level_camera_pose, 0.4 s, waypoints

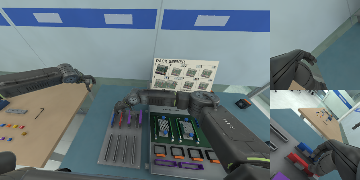R -95 541 302, 0 100 0, -100 0 8, 16, tips 13 25 104, 20 54 105, 5 54 105, -8 34 56, -18 33 50. L -289 420 436, 0 100 0, -8 0 -100, 58, tips 13 -4 105, 20 -75 105, 6 -74 105, -8 -34 56, -18 -33 50. Base. Camera 636, 0 72 69, 100 0 0
R476635326500600500400500508016t500500500i500500500m500500500r500500500l500500500 L428605359500600500492500400058t500500500i500500500m500500500r500500500l500500500 B500500500

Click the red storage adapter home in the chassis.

R476644326500600500400500509016i500499500m500499500r500501500l500499500
